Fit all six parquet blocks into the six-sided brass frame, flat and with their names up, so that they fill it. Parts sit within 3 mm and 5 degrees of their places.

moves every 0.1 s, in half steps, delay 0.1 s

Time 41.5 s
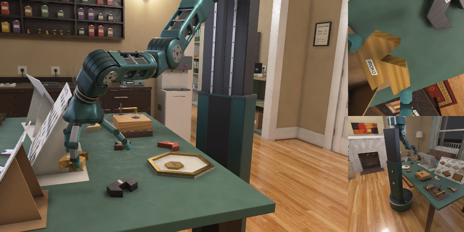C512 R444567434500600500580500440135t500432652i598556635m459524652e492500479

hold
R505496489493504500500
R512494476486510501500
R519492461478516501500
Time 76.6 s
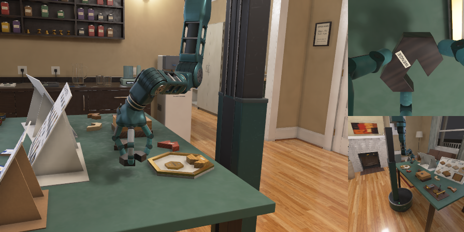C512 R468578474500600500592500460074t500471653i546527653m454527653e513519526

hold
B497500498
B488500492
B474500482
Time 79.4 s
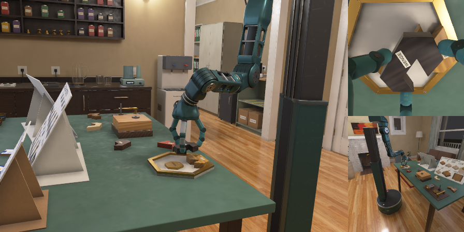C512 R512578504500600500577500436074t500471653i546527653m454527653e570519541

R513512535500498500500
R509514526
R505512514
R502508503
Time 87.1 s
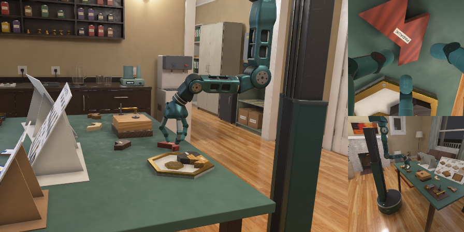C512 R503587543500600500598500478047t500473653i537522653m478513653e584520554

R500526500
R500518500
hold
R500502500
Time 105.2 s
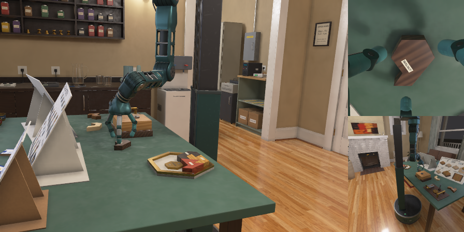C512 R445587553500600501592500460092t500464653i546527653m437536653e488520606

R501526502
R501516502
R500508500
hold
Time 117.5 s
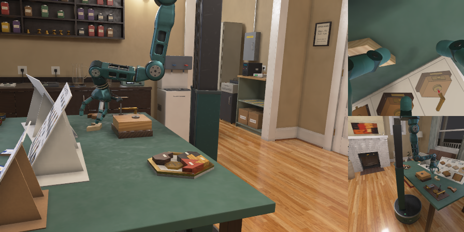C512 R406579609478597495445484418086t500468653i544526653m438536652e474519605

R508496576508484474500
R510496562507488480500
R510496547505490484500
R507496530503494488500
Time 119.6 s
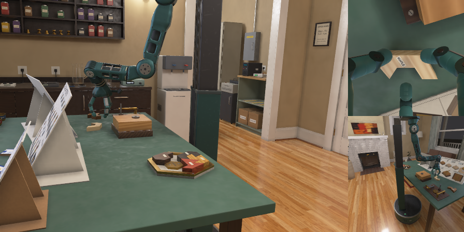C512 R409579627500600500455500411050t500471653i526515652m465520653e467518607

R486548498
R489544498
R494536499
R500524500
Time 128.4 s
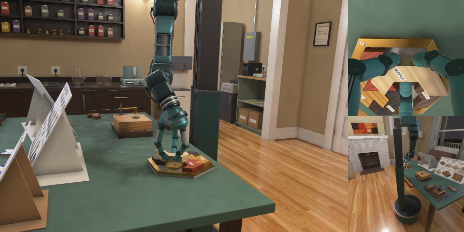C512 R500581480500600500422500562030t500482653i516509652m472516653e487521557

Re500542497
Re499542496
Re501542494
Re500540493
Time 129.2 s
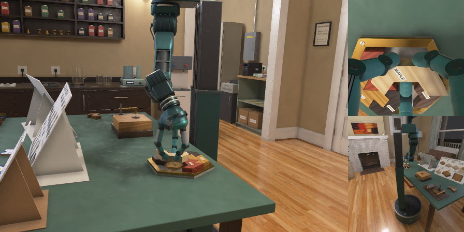C512 R500581480500600500422500562030t500482653i516509652m472516653e487537555

Re499516496
hold
hold
hold
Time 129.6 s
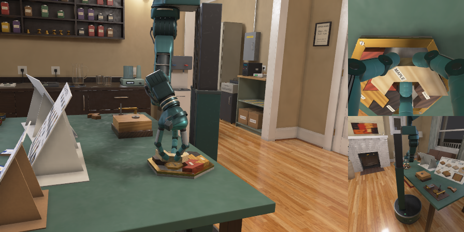C512 R500581480500600500422499562030t500482653i516509652m472516653e487541554

hold
R499512498
R499520498502502499500
R499518498
R500510500
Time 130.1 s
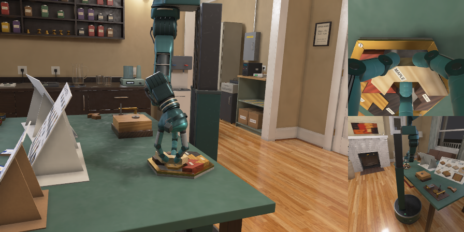C512 R500583480500600501422499563030t500482653i516509652m472516653e487541555

R500506500
R500506500
R500508500
R500508500
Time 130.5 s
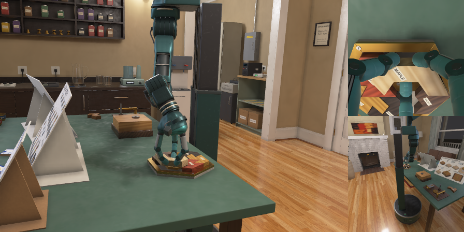C512 R500585480500600501422499563030t500482653i516509652m472516653e487541555

R501506502
hold
hold
hold
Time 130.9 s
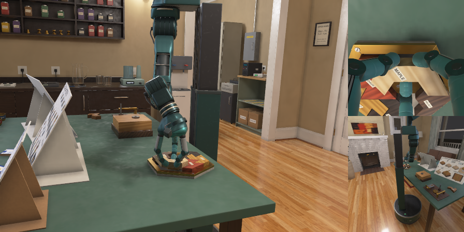C512 R500586480500600501422499563030t500482653i516509652m472516653e487541555

R500506500
R498512501
R498514501
R500512500
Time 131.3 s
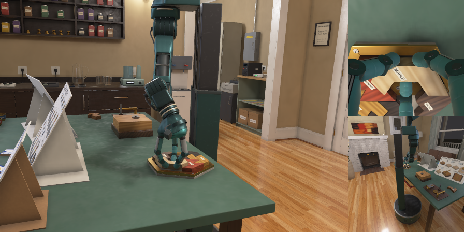C512 R500587480500600501422499563030t500482653i516509652m472516653e487541555

R500510500
R500506500500502500500
R498502501
R500502500
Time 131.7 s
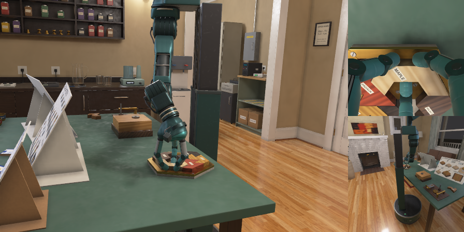C512 R500589480500600501423499564030t500482653i516509652m472516653e487541555

R500502500
hold
hold
Rt500496499i504502500m495503500
hold
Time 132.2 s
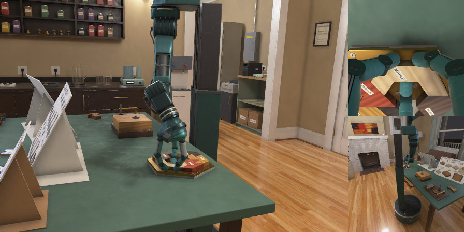C512 R500590480500600501423499564030t500482653i516509652m472516653e487541556

Rt500496499
Rt500496500i503502500m496502500
Rt500498501i501501500m498501500
hold
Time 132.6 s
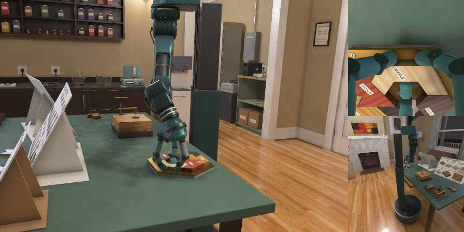C512 R500589480500600501423499564041t500476652i520512652m467519653e487541556

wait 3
R500484500t500491500i508505500m505497499
R498468501t500485500i513507500m500500499
R492450503500502500500t500482500i516509500m495503500
R480444510500508500500t500483500i516509500m488507500
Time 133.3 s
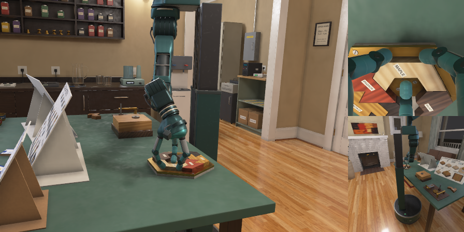C512 R500586480500600501423500564050t500467653i527516652m468518652e487541555

R452452523502518499500t500483500i516509500m486508500
R427472539503528500500t500483500i516509500m484509500
R411484551503536500500t500483500i516509500m484509500
R408486557503538500500t500486500i513508500m487507500
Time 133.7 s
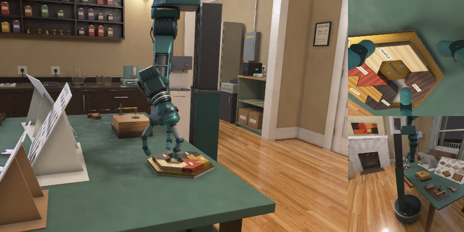C512 R491577484501600501431499572092t500445653i547527653m453527653e484543558

R413484561503538500500
R417484563503538500500
R422486567503540500500
R425486570503540500500
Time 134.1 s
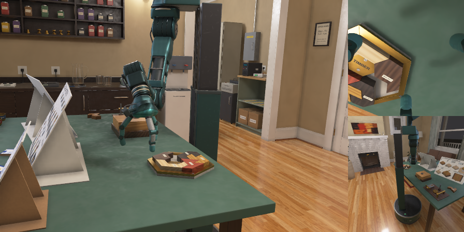C512 R473574496502600502453499588120t500431653i559534653m441534653e478548567

R430486574503538500500
R432486577502538499500
R435486577502538499500
R436486579502540499500
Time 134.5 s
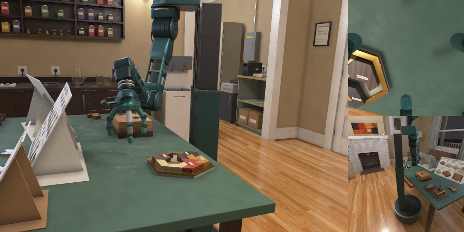C512 R457571513503600502482499598121t500431653i559534653m441534653e474552579

R440486581502538499500
R441488585500538500500
R441488588500538500500
R440490591500538500500
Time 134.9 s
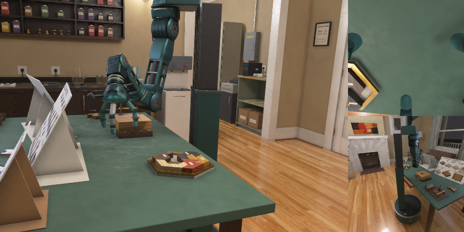C512 R446568528505600500506499600121t500431653i559534653m441534653e473554585

R440490591500538500500
R440492594501536502500
R440496594501534502500
R440498594501530502500
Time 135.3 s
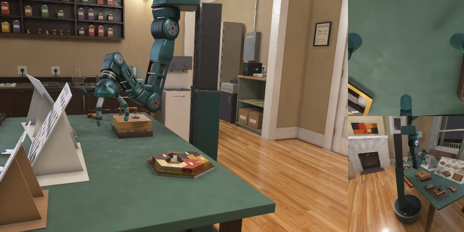C512 R433566547505600498533500594121t500431653i559534653m441534653e473555593

R440500594503528500500
R438502595504526502500
R440504594502522503500
R441506595502518503500
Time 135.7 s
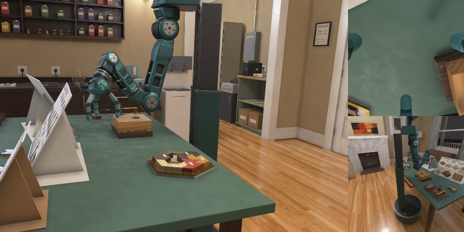C512 R421566566504600497552500585121t500431653i559534653m441534653e471556599

R442508597504514502500
R444508596504512502500
R445510597502510503500
R448510598502510503500
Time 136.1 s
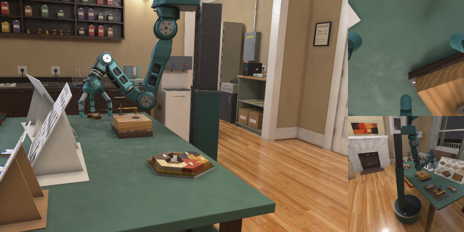C512 R409567586503600498561500579121t500431653i559534653m441534653e466555604

R450510601502508503500
R453510601
R456510602501504502500
R458510602501504502500
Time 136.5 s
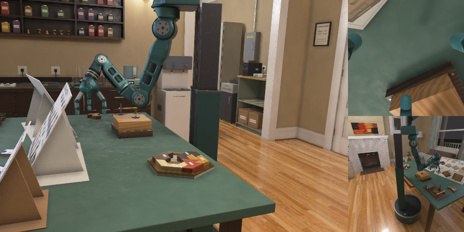C512 R399570606501600498566500575121t500431653i559534653m441534653e461553611

R460508604
R464506606
R464504606
R464504606502502499500
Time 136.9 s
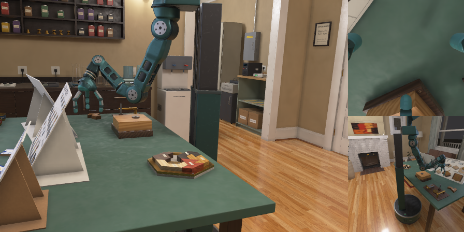C512 R391571627501600498567501574121t500431653i559534653m441534653e453549620

R462504604502504496500
R460502604502504493500
R457504603502510493500
R456506602502516496500
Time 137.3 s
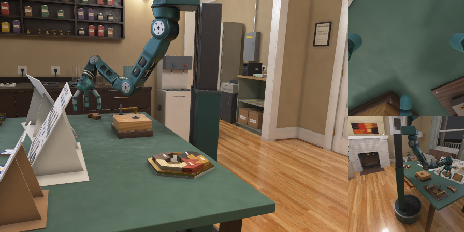C512 R383572649504600499568498573121t500431653i559534653m441534653e445541632

R462510604502520499500
R470514604502524503500
R482516600503526508500
R491518589503524508500
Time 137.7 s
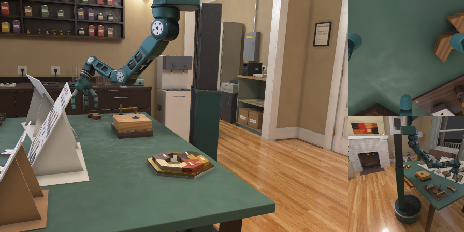C512 R374575673505600498579497561121t500431653i559534653m441534653e437527646

R498514571503518508500
R500510554502514506500
R502506536504510505500
R501504522502506503500
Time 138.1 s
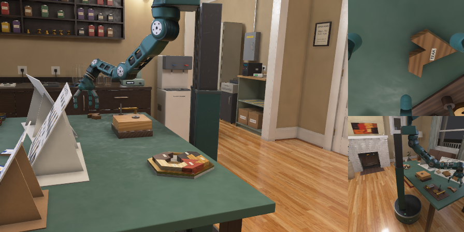C512 R374577686501600499585500552121t500431653i559534653m441534653e437524652

R500502510
hold
R500500500
hold
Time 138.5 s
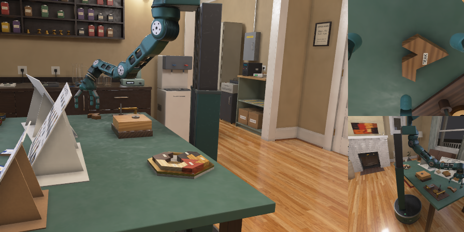C512 R374578689500600500587500550121t500431653i559534653m441534653e437523653

R502502499
R506514495
R513526491
R516540488
R516548491
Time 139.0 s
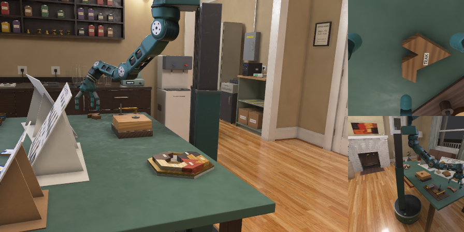C512 R375580688500600500587500550121t500431653i559534653m441534653e439525652

R509546496
R503538498
R500526500
R500516500
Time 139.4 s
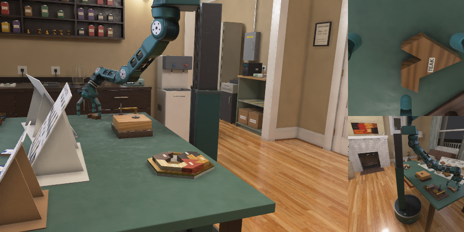C512 R377590687500600500587500550121t500431653i559534653m441534653e440527651

R498506501
R500502500
hold
hold
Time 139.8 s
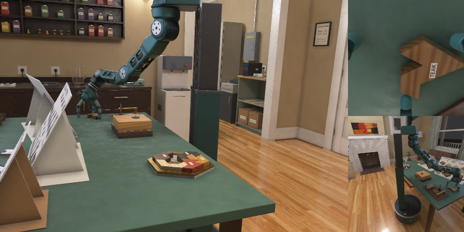C512 R377592687500600500587500550121t500431653i559534653m441534653e440527651

Rt500504500i492495501m506497501
hold
Rt500504500i492495501m505497500
Rt500504500i494497500m503498500
Ri495497500m503498500
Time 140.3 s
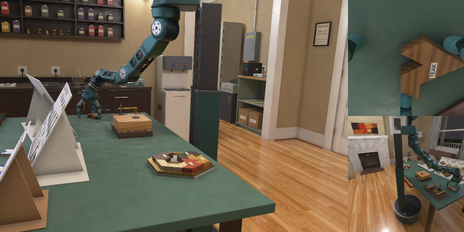C512 R377592687500600500587500550109t500435653i552530654m446531653e440527651

Rt500503499m503498499
Ri496498499
Ri496497500
Ri495497499m504497499
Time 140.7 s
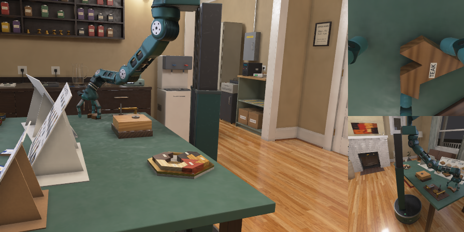C512 R377592687500600500587500550102t500439652i549528653m448530653e440527651

Ri494496500m506496500
Ri493496499m508495500
Ri492495500
hold
R500492500
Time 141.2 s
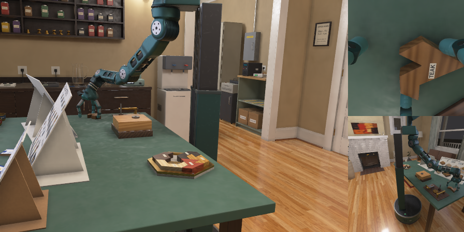C512 R377592687500600500587500550101t500439652i548528653m448530652e440527651

R500480500e500486500
R500466500e500468500
R500454500e500456500
R500444500e500456500
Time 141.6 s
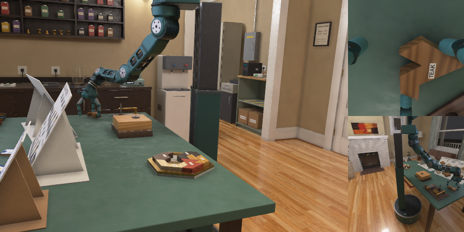C512 R377588687500600500587500550101t500439652i548527653m448530652e440525651

R500446500e500458500
R500452500e500458500
R500456500e500458500
R500460500e500458500
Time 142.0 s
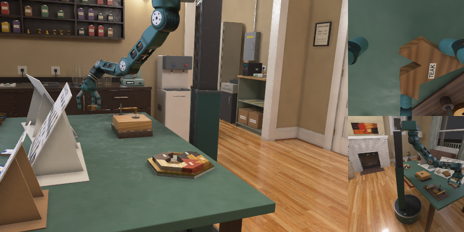C512 R377577687500600500587500550101t500439652i548527653m448530652e440516651

R500460500e500458500
R502460499e500458500
R502456499e500456500
R500454500e500454500
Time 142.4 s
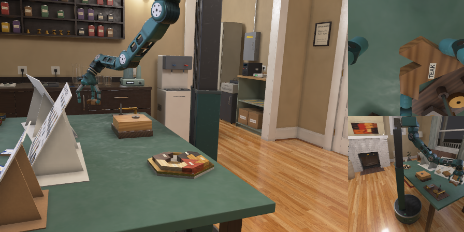C512 R377568687500600500587500550101t500439652i548527653m448530652e441505651

R500454500e500454500
R500456500e499456498
R500458500e499456498
R500462500e498456501
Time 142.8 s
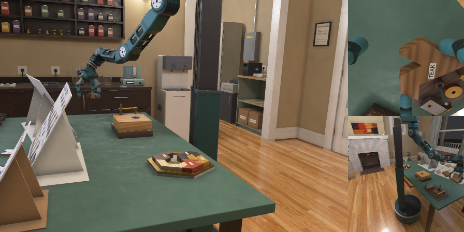C512 R377560687500600500587500550101t500439652i548527653m448530652e441498651

R499474498e498460501
R499488498e500476500
R500496500
hold
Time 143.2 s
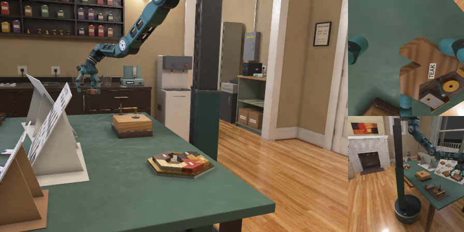C512 R377554687500600500587500550101t500439652i548527653m448530652e440490651

hold
hold
R502504486502496499500
R502510472502492499500
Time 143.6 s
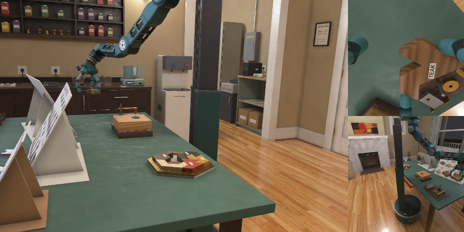C512 R377554687500600500587500550101t500439652i548527653m448530652e440490651

R504516455502488499500
R506520444503484500500
R512524429504480499500
R517526418504476499500
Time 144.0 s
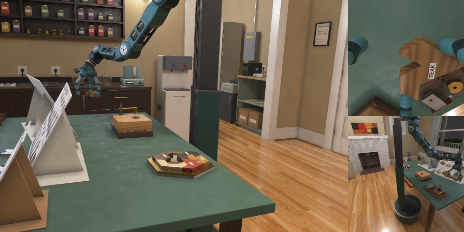C512 R378558678500600502581499558101t500439652i548527653m448530652e442496645

R523526406503472498500
R528526396503470498500
R532522392502468499500
R537520391502468499500
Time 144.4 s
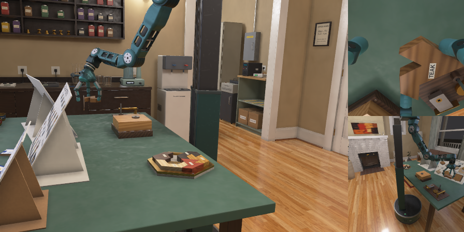C512 R383563658500600505568496573101t500439652i548527653m448530652e449506633

R538514393502468499500
R541512393502468499500
R542508395500466500500
R544506394499466498500
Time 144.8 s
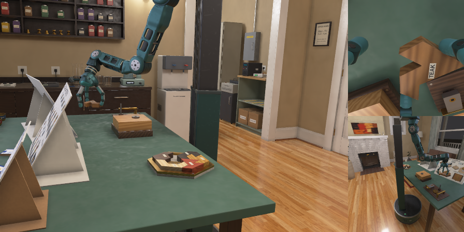C512 R391566636499600507550495587101t500439652i548527653m448530652e458514621

R544504394498464497500
R546504394498464497500
R546502394496462498500
R546502394496460498500
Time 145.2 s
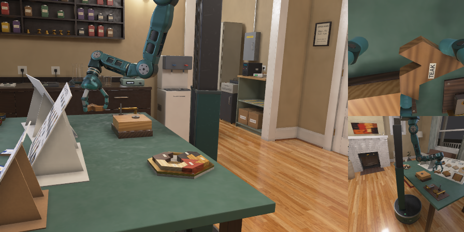C512 R401567612499600506523495597101t500439652i548527653m448530652e470519610

R546500397495458496500
R547502399495458496500
R547504399494456495500
R548506396494454495500
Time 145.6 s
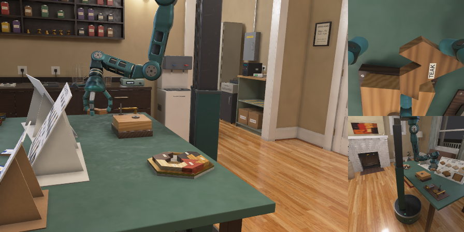C512 R410567593499600503496497600101t500439652i548527653m448530652e474520607

R546506397494452495500
R546508397494450495500
R549510397494448495500
R549512397495446494500
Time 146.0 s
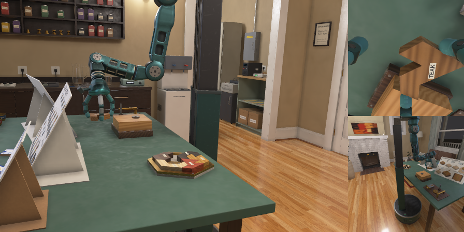C512 R421569569502600500458501591101t500439652i548527653m448530652e476520603

R547514399495446494500
R546516397495444494500
R548518396496444495500
R549518397496442498500
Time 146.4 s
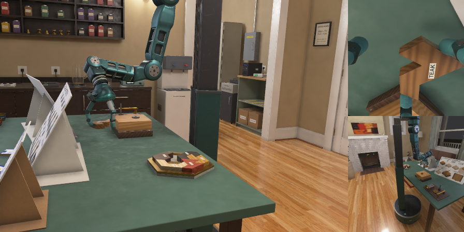C512 R430572551506600500430504571101t500439652i548527653m448530652e472519598

R549518397497440500500
R549516397497438500500
R548514400497436502500
R549512405496436505500
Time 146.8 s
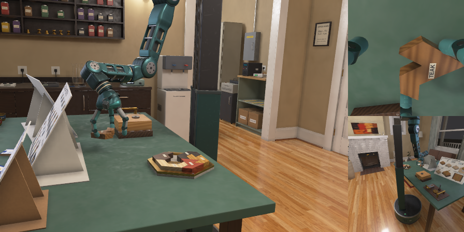C512 R441576530506600502406505535101t500439652i548527653m448530652e467516585

R548510413495436506500
R545506420495436506500
R541502430496434508500
R538498437496434508500
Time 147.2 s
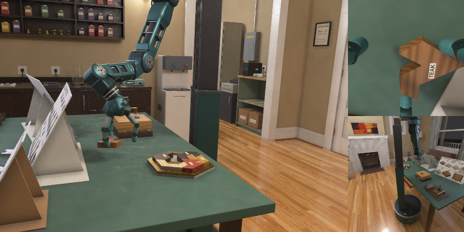C512 R451578511499600500401499483101t500439652i548527653m448530652e465507564

R534496445496436508500
R532494452495436506500
R529492459495436506500
R527490466495434506500
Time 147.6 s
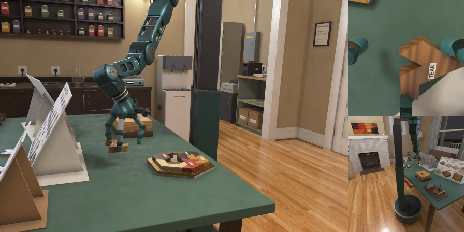C512 R457577502496600497416494446101t500439652i548527653m448530652e467500554

R524490472496434505500
R525490477498434504500
R523490481500434503500
R524490485501434502500
